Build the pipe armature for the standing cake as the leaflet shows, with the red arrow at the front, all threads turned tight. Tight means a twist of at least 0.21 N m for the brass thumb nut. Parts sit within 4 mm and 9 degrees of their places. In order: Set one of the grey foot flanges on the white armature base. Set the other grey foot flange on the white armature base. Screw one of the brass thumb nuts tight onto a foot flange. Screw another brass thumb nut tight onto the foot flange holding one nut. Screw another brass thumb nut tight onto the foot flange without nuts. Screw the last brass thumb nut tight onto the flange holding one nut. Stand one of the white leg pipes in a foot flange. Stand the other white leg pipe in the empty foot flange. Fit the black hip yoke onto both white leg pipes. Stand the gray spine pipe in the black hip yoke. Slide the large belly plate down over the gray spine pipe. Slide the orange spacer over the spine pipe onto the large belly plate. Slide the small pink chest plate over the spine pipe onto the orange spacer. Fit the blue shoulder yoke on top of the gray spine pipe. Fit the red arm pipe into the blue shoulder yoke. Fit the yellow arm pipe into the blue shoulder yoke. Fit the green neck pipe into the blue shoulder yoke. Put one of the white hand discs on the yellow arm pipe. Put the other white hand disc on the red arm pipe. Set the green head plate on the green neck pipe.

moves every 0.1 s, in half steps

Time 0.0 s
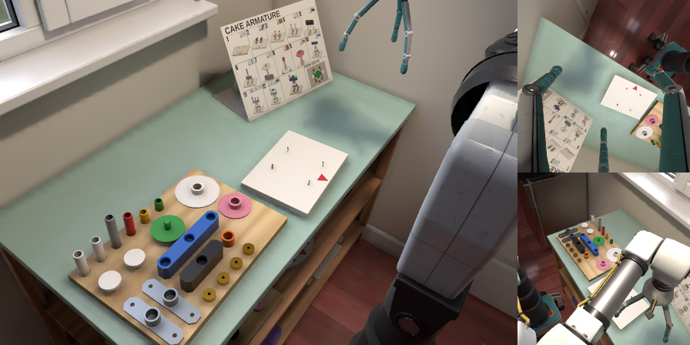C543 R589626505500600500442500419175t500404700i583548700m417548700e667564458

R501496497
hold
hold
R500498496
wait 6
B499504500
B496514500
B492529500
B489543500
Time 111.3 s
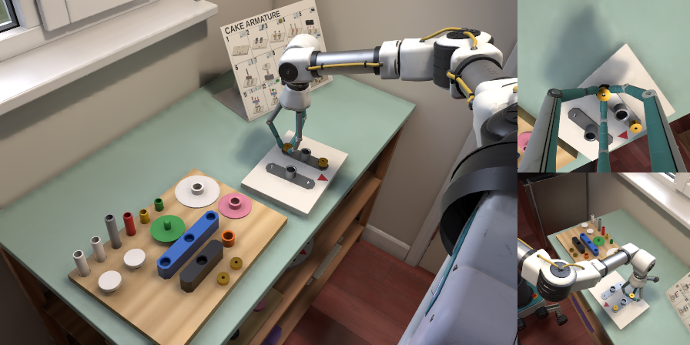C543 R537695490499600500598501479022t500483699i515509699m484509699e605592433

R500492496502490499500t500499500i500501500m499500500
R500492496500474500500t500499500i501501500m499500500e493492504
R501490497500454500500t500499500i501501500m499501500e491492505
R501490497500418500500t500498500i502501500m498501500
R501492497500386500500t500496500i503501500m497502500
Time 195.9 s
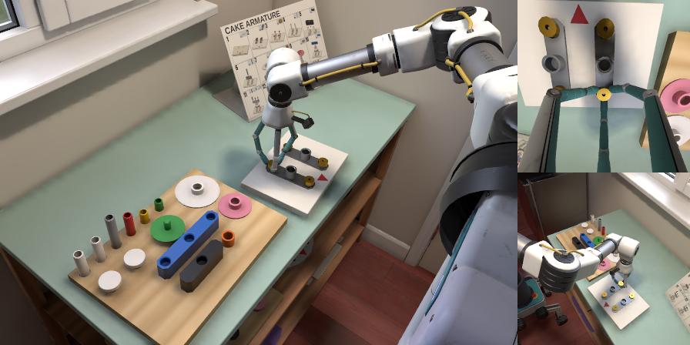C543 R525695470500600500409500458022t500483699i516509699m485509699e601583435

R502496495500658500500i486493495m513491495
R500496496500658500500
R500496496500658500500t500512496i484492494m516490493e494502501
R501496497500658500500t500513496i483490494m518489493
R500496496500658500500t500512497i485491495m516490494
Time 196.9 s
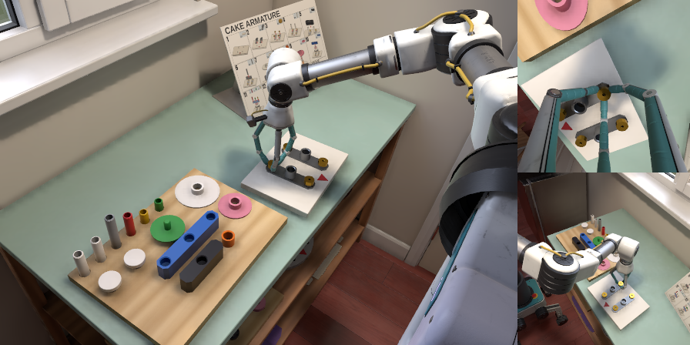C543 R525695470500600500507500600022t500483699i516509699m485509699e602584435

R501496497500658500500
R501496497500658500500
R501496497500658500500
R501496497500658500500e494502501
R501496497500650500500
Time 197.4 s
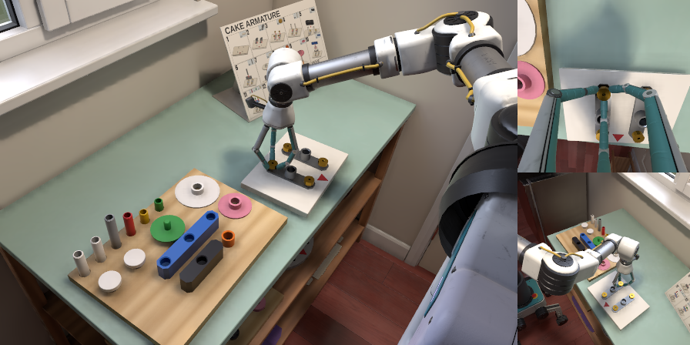C543 R525695470500600500584501554022t500483699i515509699m485509699e603585435

R501496497500612500500
hold
R501496497500530500500
hold
hold
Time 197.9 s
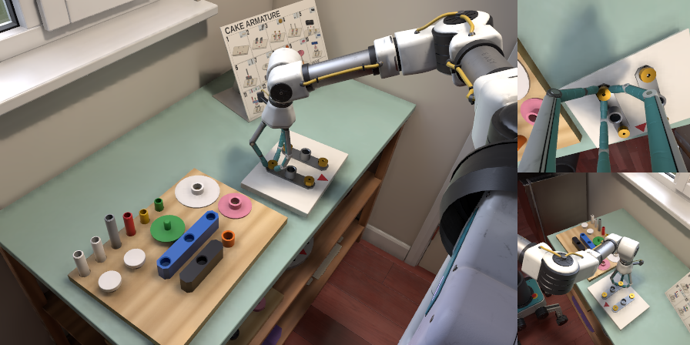C543 R525695470499600500600501507022t500483699i515509699m485509699e603584435

hold
R501494497502496499500t500507498i489495497m510493496
R501494497502490499500t500503499i496498499m503498499
R501492497500474500500t500499500i501500500m500501500
R501492497500456500500t500499500i501501500m499501500
R501490497500422500500t500499500i502501500m499501500
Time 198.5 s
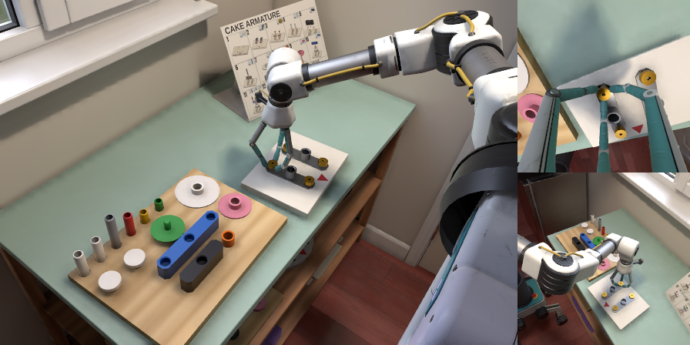C543 R525695470500600500598500518026t500481699i517510699m484510700e603584435

R501492497500392500500t500498500i502501500m498501500
R500494496500368500500t500497500i502501500m498501500e498496501
R500496496500358500500
R500496496500352500500i501501500m498501500
R501496497500352500500t500499500i501501500
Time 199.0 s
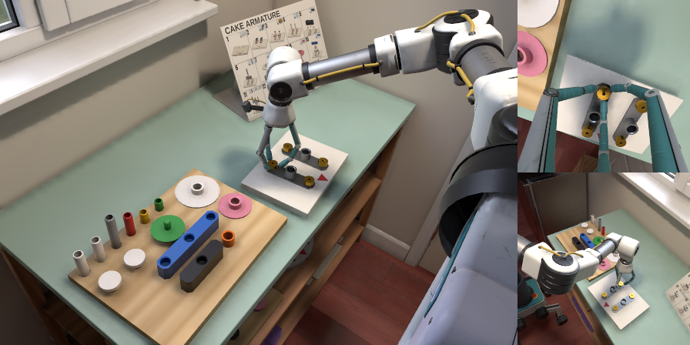C543 R525694470500600500555500583032t500477699i519511699m481511700e602584435

R501496497500352500500i501501500e494496501
R501496497500352500500i501500500
R501496497500350500500
R500498496500350500500
R501498497500350500500e494498501
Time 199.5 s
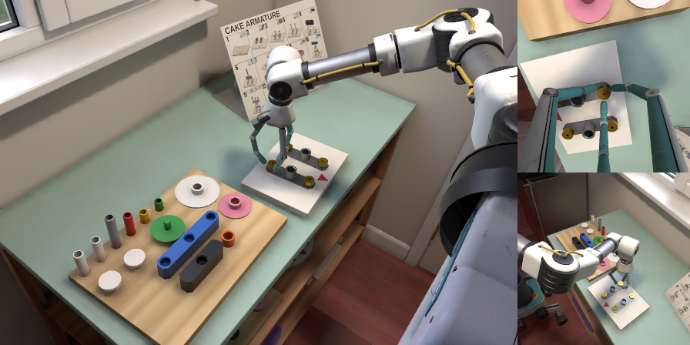C543 R525694470500600500471500596034t500477699i520512699m480512700e602583435

R501498497500352500500
R501496497500352500500
R500498496500352500500
R501498497500350500500e498498501
R501498497500350500500
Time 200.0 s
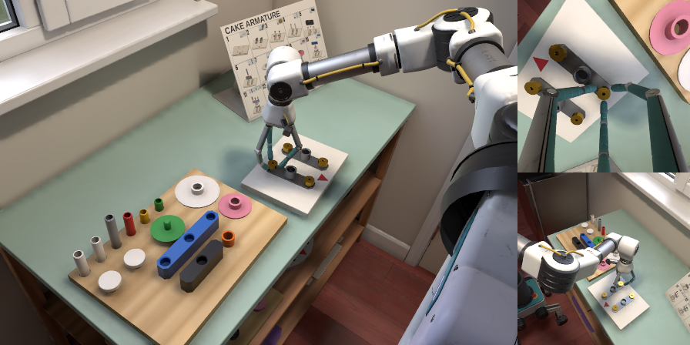C543 R525694470500600500402500520034t500477699i520512699m480512700e602583435

R501496497500350500500
R501494497500352500500e494496501
R501498497500352500500
R501500497500352500500
R500502496500350500500
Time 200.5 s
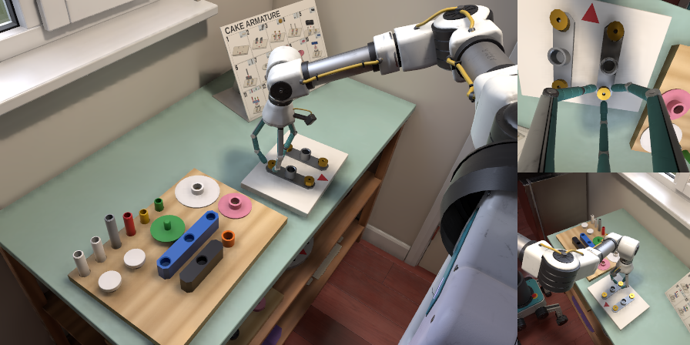C543 R525694470500600500423500437034t500477699i520512699m480512700e602582435

R501502497500350500500t500502500i498499500m503498500e494500501
R501500497501350502500t500504500i496498500m505497500
R501500497501358502500i496498500
R501500497501392502500t500504500i496498500m505497500
R501500497500438500500t500504500i496497500m500500499
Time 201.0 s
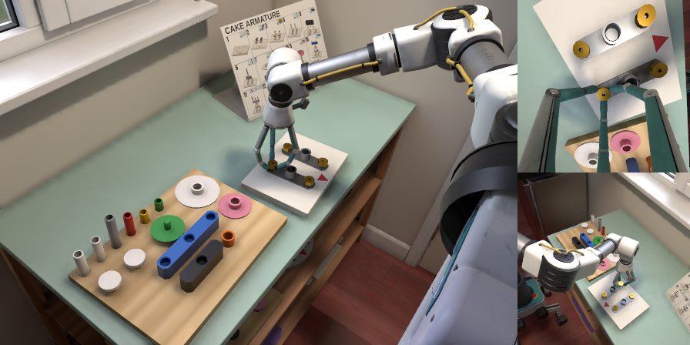C543 R525695470500600500515500401025t500481699i516510699m484509700e602582435

R501498497500510500500t500501500i499499500m502499499
R501498497500572500500t500509497i488492495m516492494e492500502
R500496496500618500500t500517493i478486490m526486490
R501496497500638500500t500518493i476487489m525485489
R501496497500646500500m524485490
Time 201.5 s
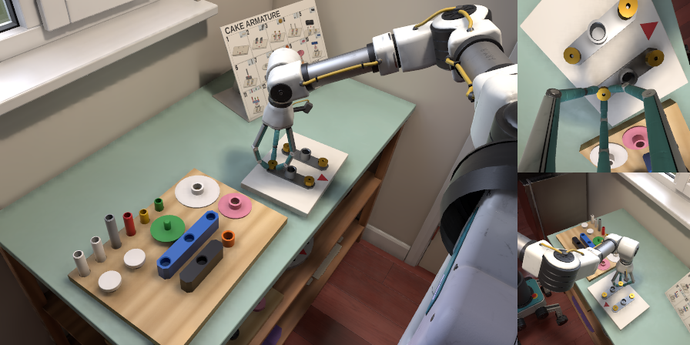C543 R525696470500600500487500401021t500483698i516508699m486509699e601582435

R501496497500650500500i475489490m523485490
R501496497500650500500e498502501
R501496497499650498500
R501496497499650498500
R500496496499650498500
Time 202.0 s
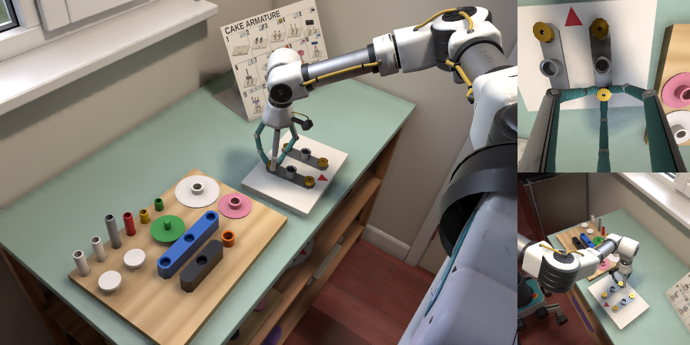C543 R525696470500600500407500464021t500483698i515508699m486509699e602583435

R500496496502652499500e496502500
R500496496502652499500
R500496496500652500500
R501496497500650500500
R501496497500650500500e500504500
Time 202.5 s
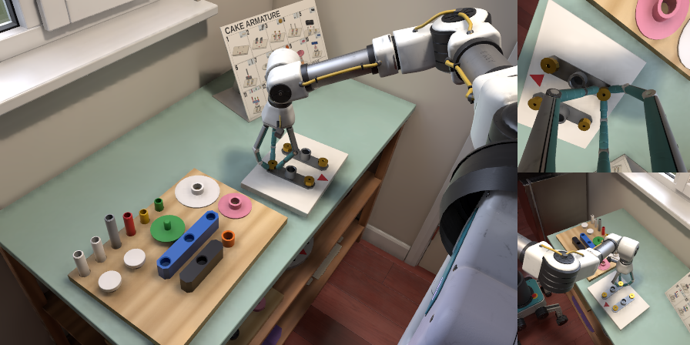C543 R525696470500600500414500551021t500483698i515508699m485508699e602584435

R501496497500650500500
R501496497500650500500
R501496497500648500500e496502500
R500496496500632500500
R500496496500612500500i475489490m523484490
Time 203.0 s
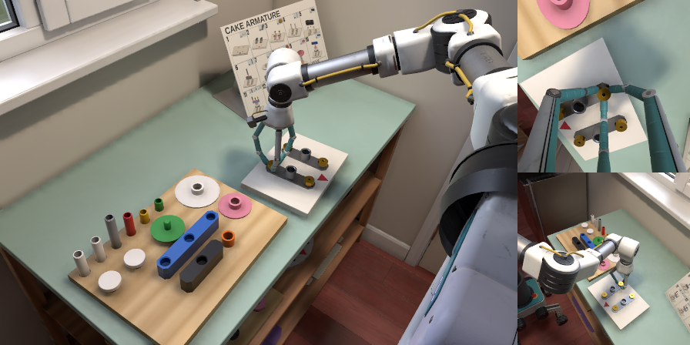C543 R525696470500600500494500600021t500483698i515508699m486509699e602584435

R500496496500590500500
R501496497500572500500
R501496497500558500500t500518494i473489489m525483489
R501496497500546500500t500521493i469487487m528481487
R501496497500540500500t500523491i466486484m530478484
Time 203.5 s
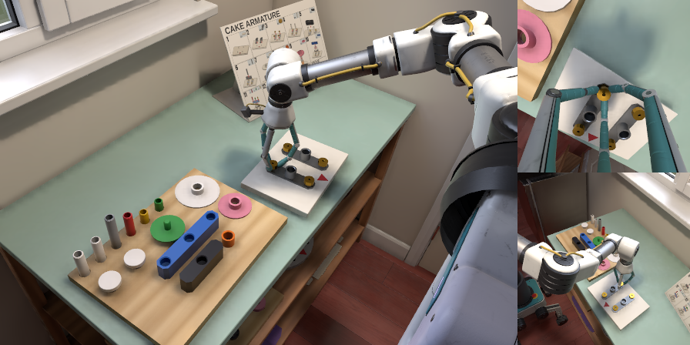C543 R525696470500600499550500587021t500483698i515508699m486509699e602584435

R501496497500534500500t500524491i464485483m531477483
R501496497500532500500i464486483
R501496497500530500500m531476484
R501496497500526500500
R501496497500524500500
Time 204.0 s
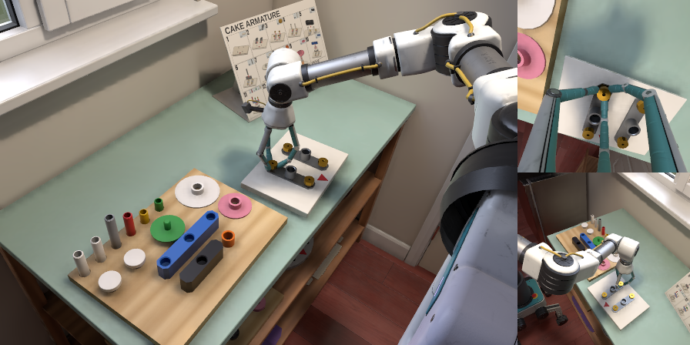C543 R525696470500600499565500576021t500483698i516507699m487509699e602585435

R501496497502522499500i463487483m530476484
R501496497502522499500
R501496497500520500500i462489483m529475484e498496501
R501496497500520500500
R501496497500518500500
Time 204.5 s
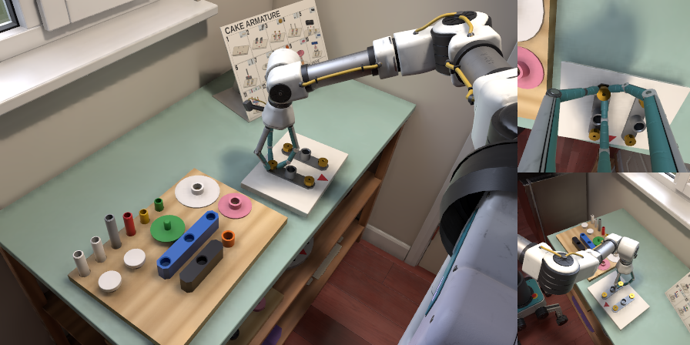C543 R525696470500600500575500566021t500483698i516507699m487510699e602585435

R501496497500516500500
R501496497500514500500i461490483m529474484
R501496497500512500500
R501496497500512500500m528473484
hold
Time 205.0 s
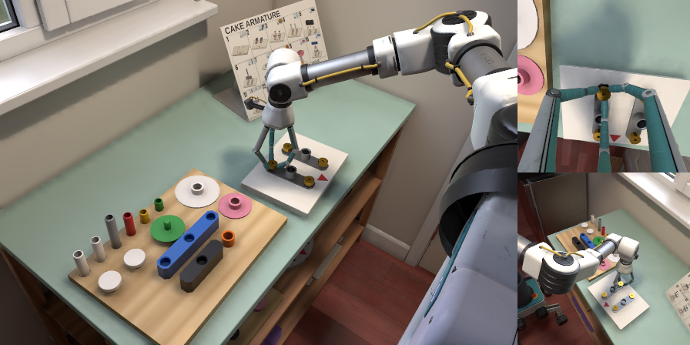C543 R525696470500600500581500559021t500483698i516507699m487510699e602584435

hold
Ri460491483m528472484
hold
hold
Rt500512496i480494493m515486493
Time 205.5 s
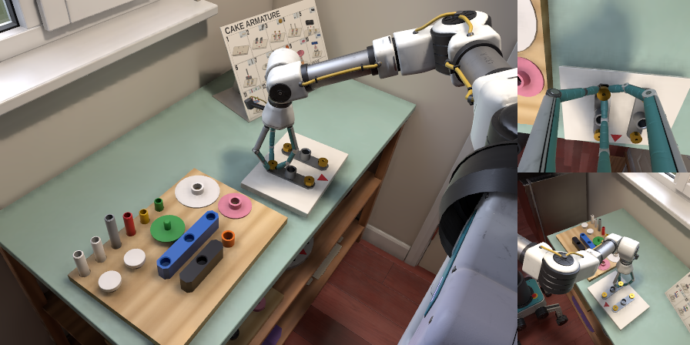C543 R525696470500600499582500557021t500483698i516508699m487509699e602584435

Rt500501500i500499500m501500500
Rt500499500i501501500m499500500
Rt500499500m498500500
Rt500499500i500502500m498500500
Rt500498500i501502500m498501500
Rt500497500i502502500m498501500
hold
Ri502502500m497501500
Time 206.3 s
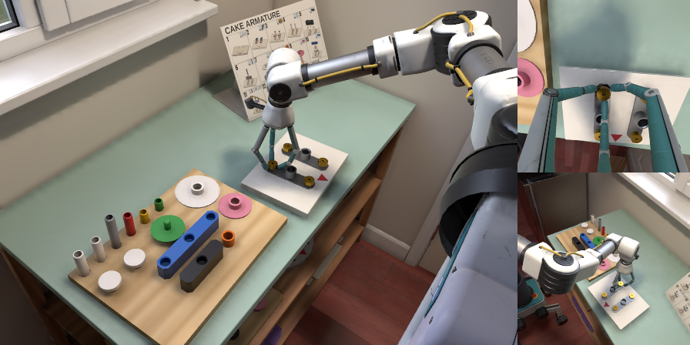C543 R525696470500600499583500556031t500477699i520511699m483512699e602584435

Rm497501500
Rm497501500
Rm496501500
hold
Rm496501501
Rm496501501
Rm495501501
hold
R501490497i497499499m500498500
R500476496t500505499i491496498m506495498
R491452489t500509498i487493496m512492496
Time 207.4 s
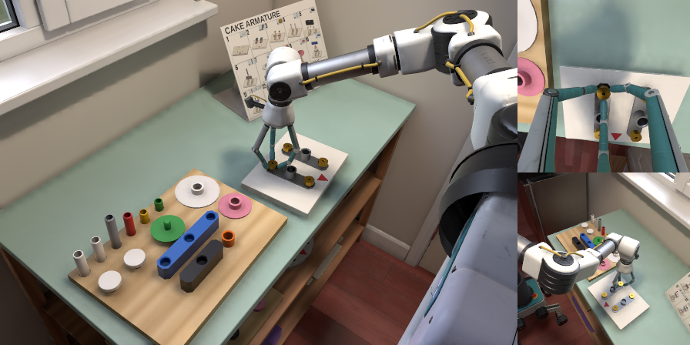C543 R526695470501600499583500556028t500479698i517510698m483510698e602584435

R473424476501498502500t500498501i503502501m497502501
R450410455501496502500t500494502
R428410437500494500500e472476507
R411420421500492500500
R399432412500492500500
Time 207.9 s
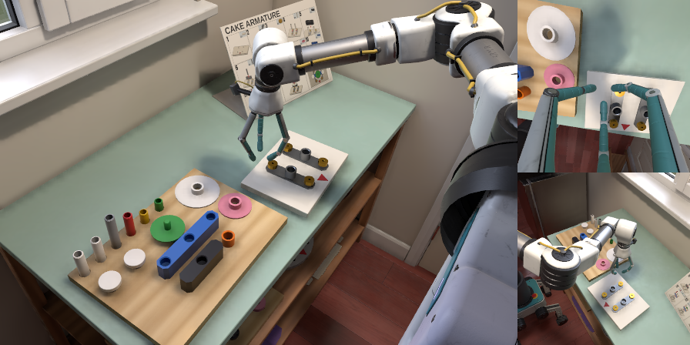C543 R514679461500600500581500559034t500476700i520512699m480512699e600580436

R392442404500490500500
R388450402500490500500
R388456402500490500500e412492506
R386460401500490500500e401492502
R386464401500490500500e396492498
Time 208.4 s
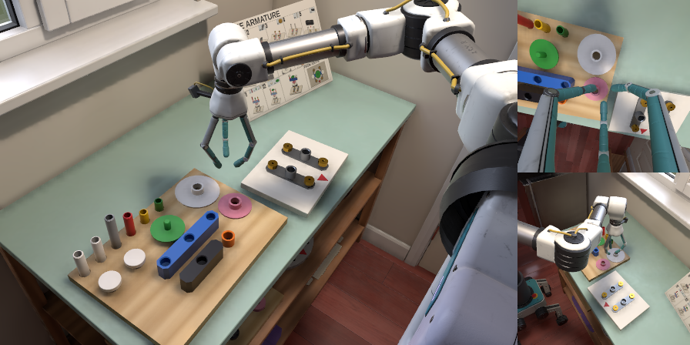C543 R493671442500600500577500564034t500476700i520512699m480512699e585579437

R385470399500490500500e393496493
R386474398500490500500e390498488
R384478398500490500500e385498482
R384480398500488500500e383500475
R384482398500488500500e380500468
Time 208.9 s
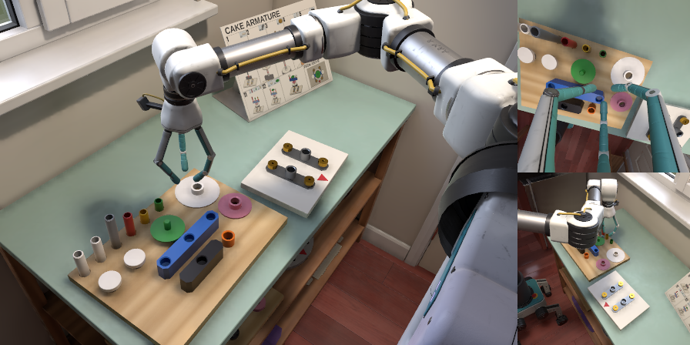C543 R471666424500600500572500569034t500476700i520512699m480512699e563578434

R384486398500488500500e380502461
R384490398501490502500e381506454
R384496398501490502500e381508447
R384502398501490502500e381512438
R384506398500490500500e381514429
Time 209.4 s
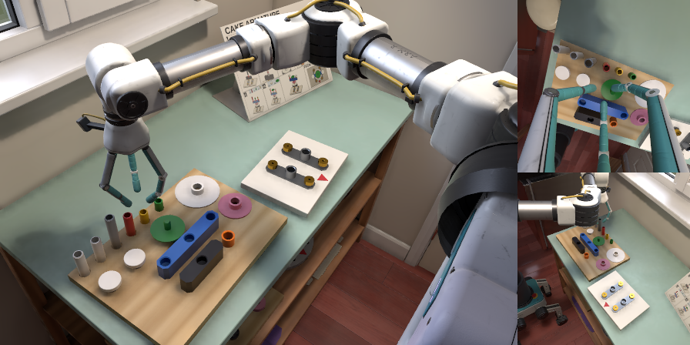C543 R448666404501600500567500574034t500476700i520512699m480512699e539578425

R384512398500490500500e386516422
R390518401501492502500e390520417
R399526409501492502500e403524416
R413534422e420524421
R431540438499494503500
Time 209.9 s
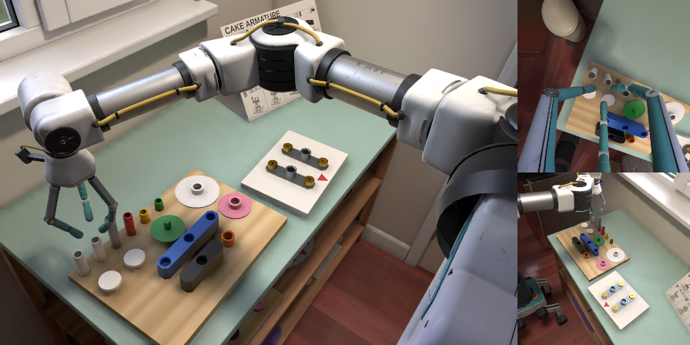C543 R429670387501600500563500578034t500476700i520512699m480512699e518582409

R450540455
R466538468
R482532480
R491524489
R496516493
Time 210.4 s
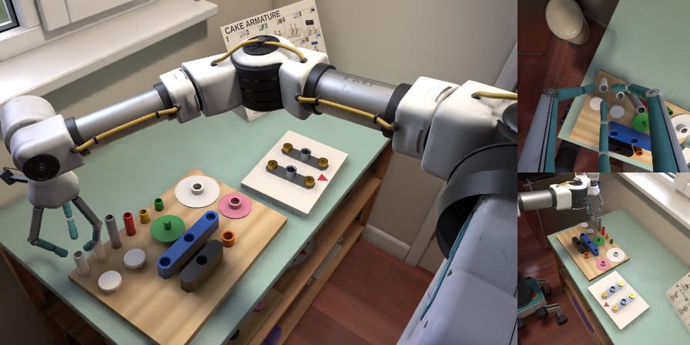C543 R423677382500600499562500579034t500476700i520512699m480512699e512586402

hold
hold
R501500497
R501500497
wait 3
R501510497
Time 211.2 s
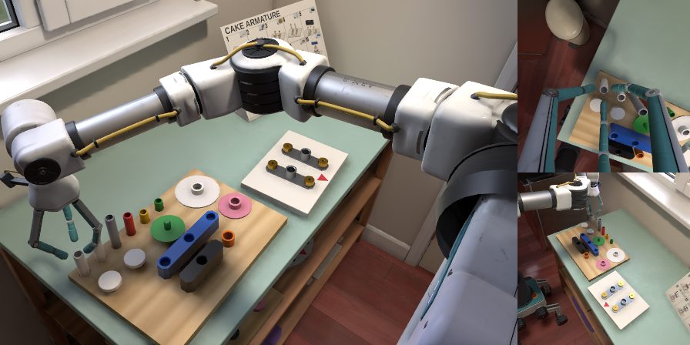C543 R423678382500600499562501579034t500476700i520512699m480512699e512587401

R501526497
R501548497
R501562497
R501566497
R501560497
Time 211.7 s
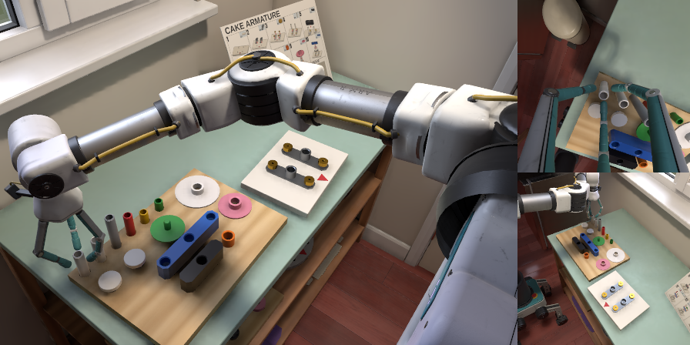C543 R423687382500600499562501579034t500476700i520512699m480512699e511592399

R501544497
R501530497
hold
hold
hold
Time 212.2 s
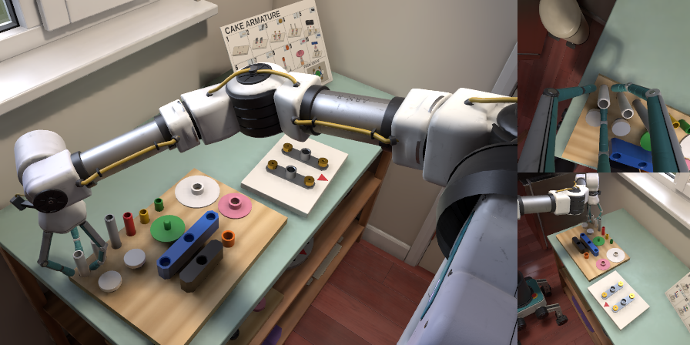C543 R423693382500600499562501579034t500476700i520512699m480512699e511596397

Rt500503500i498499500m502499500
Rt500509500i493496500m507496500
Rt500501500i499499500m501499500
Rt500505498i493496498m507496498
Rt500503500i498499500m502499500
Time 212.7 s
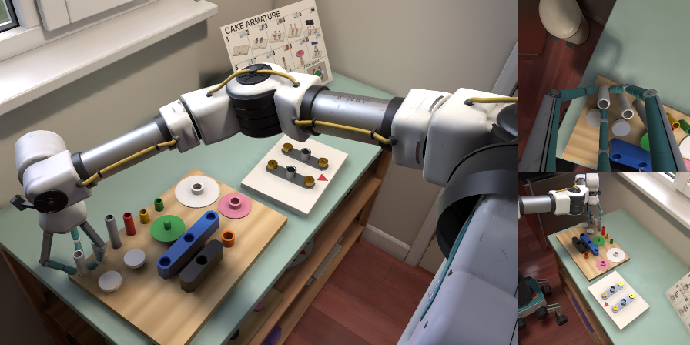C543 R423693382500600499562501579023t500482699i516509699m485509699e511596397

Ri497498501m503499501
Rt500499500i500499500m500500501
Rt500503498i494497497m506496497
Rt500507497i489494496m511494496
Rt500509497i488494496m512493495
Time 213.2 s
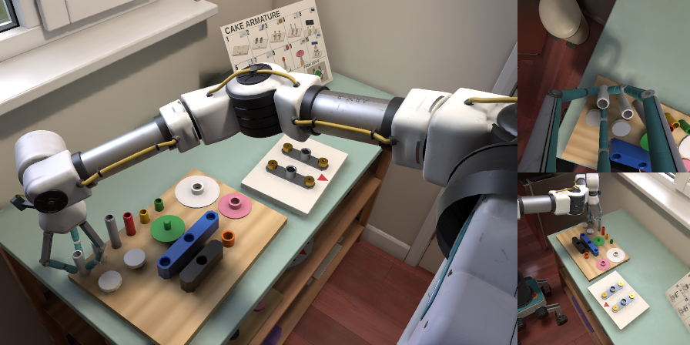C543 R423693382500600499562501579016t500485698i513507698m488507699e511596397

Ri489494496m511494496
hold
hold
R501484497e496488500
R501468497e496478505
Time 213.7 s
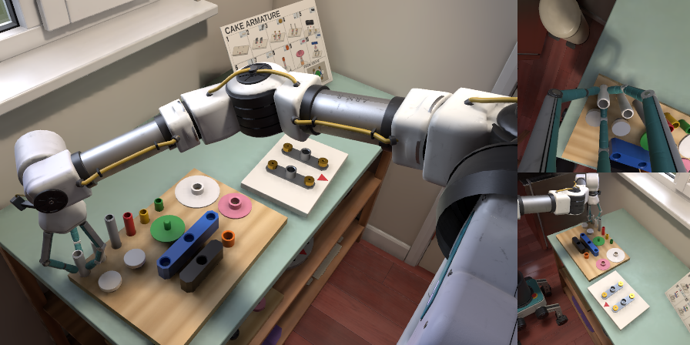C543 R423693382500600499562501579016t500485698i512507698m488507698e511596397

R501440497
R503416496
R501386497
R504368500e507432526
R520362512e519426538
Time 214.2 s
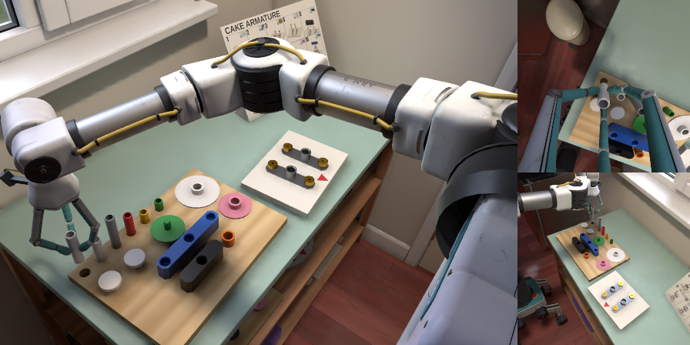C543 R423675382499600500562501579016t500485698i512507698m488507698e512587401

R541370528
R567392547
R589412565
R605436579e598464585
R614452585499502498500e607472582
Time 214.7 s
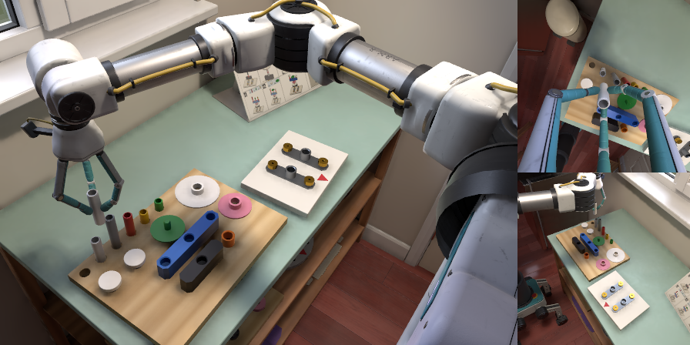C543 R437657393499600500562501579016t500485698i512507698m488507698e524576415

R620466589e617478579
R620476589e619486571
R623486590e624492564
R621490591e627494555
R621496591501502497500
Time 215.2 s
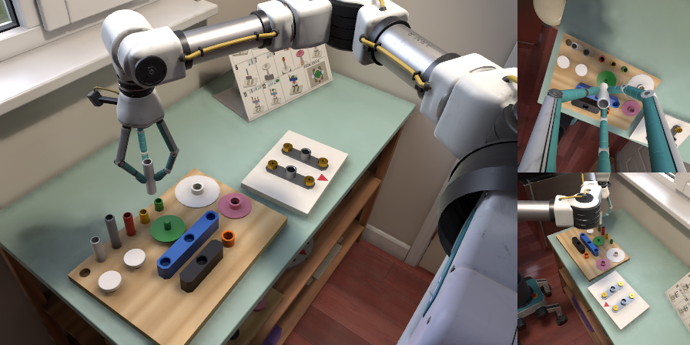C543 R459653412499600499562501578016t500485698i512507698m488507698e548572429

R623502590
R621504591
R621506591
R623508590500502500500
R623512590e624504513
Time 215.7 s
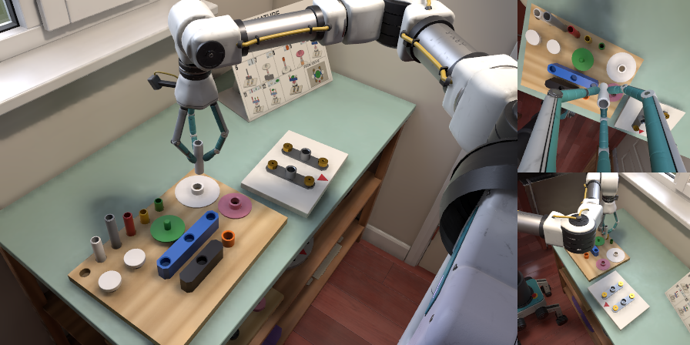C543 R483655430500600499563501577016t500485698i512507698m488507698e572573436

R621514591e623502507
R621516591e617502501
R620518589e610504496
R620520589501502497500
R620522589
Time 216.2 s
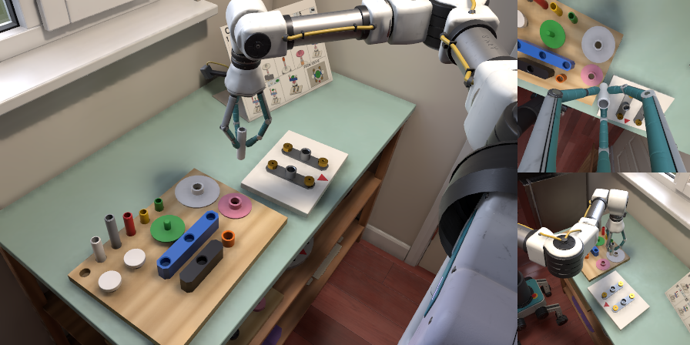C543 R503658446500600499564501577016t500485698i512507698m488507698e594574437

R620526589
R621530591
R620532589
R620534589
R617536586502502499500
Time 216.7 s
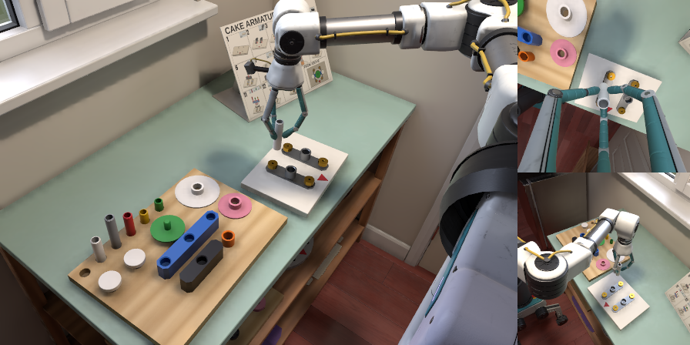C543 R526664464500600499564500577016t500485698i512507698m488507698e611576434

R609538581
R600540573
R584538561
R568536549
R550532536
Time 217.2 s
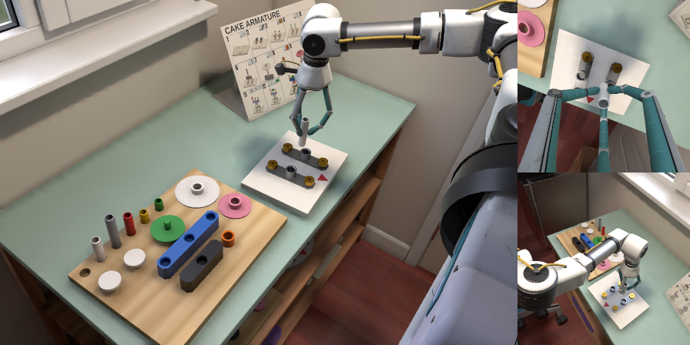C543 R545673479501600500565500576016t500485698i512507698m488507698e620577431

R537528525
R524522514
R513516507501500502500e500500500
R507510501e498498501
R502506499e495496503
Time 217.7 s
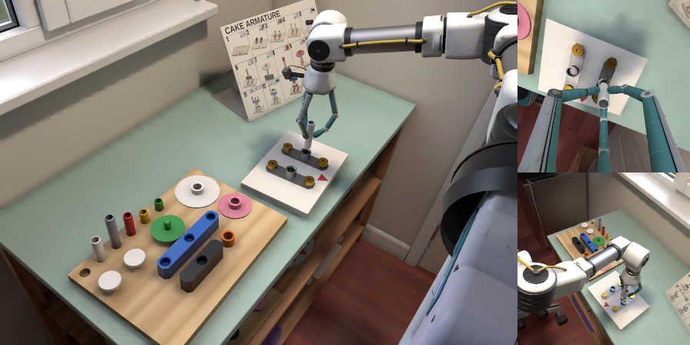C543 R549677482500600500565500576016t500485698i512507698m488507698e621578430

hold
hold
hold
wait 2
R500506496
R500514496
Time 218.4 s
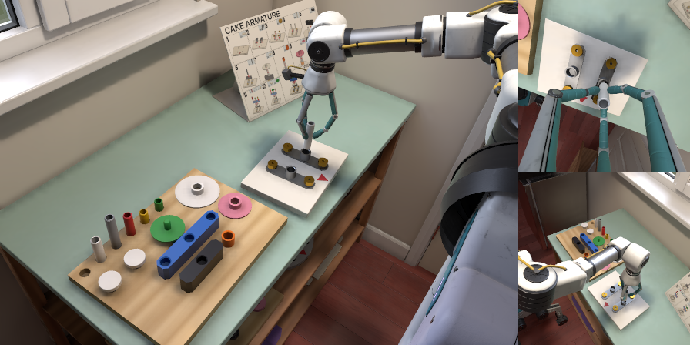C543 R549678483500600500565500576016t500485698i512507698m488507698e621577430

R501516497t500507498i489493495m510494496
R499514498
R499512498
R500512496
R500516496
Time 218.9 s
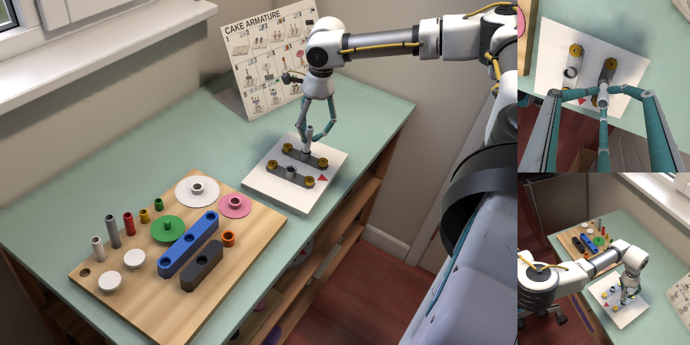C543 R549681483500600500565500576016t500485698i512506698m488507698e620578431

R500522496
R501526497
R501526497
R501518497
hold
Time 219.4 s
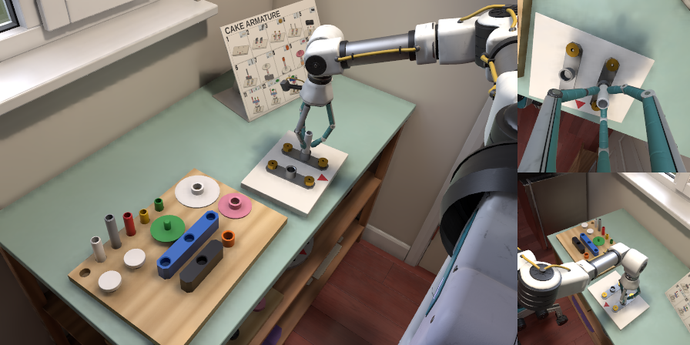C543 R549686483500600500565500576016t500485698i512506698m488507698e619579431

hold
hold
hold
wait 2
Rt500506498i492496497m507495497
Rt500502499i497499499m502498499
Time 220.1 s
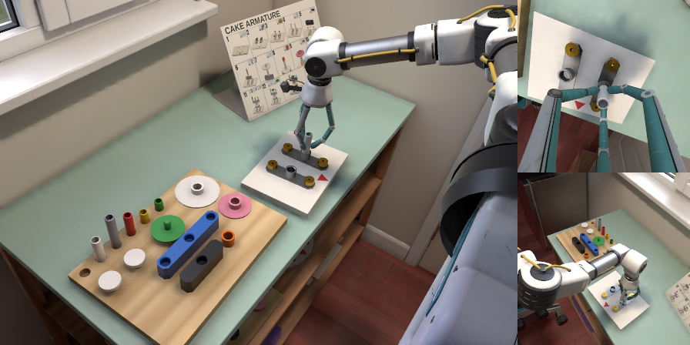C543 R549687483500600500565500576016t500485698i512507698m487507698e618579431

Rt500499500i501500500m499500500
Rt500499500i501500500m499501500
Rt500498500i502501500m499501500
Rt500498500i502501500m498501500
Rt500496500i503502500m497502500
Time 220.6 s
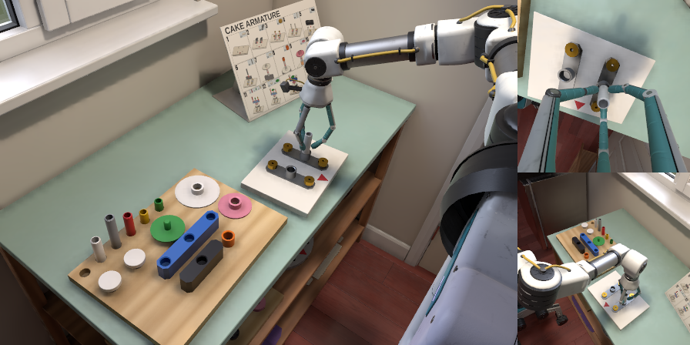C543 R549687483500600500565500576022t500482698i515508698m485508699e618579431

Ri504502500m496503500
Rt500497501i504502501m496502501
Rt500498501i503502501m497502501
Rt500498501
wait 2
R501482497
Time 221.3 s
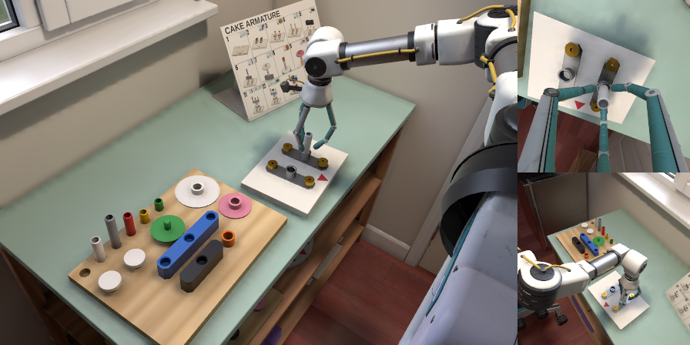C543 R549687483500600500565500576033t500477700i520511699m480512700e618579431

R501464497
R500430496
R495402491
R474386478
R454386462
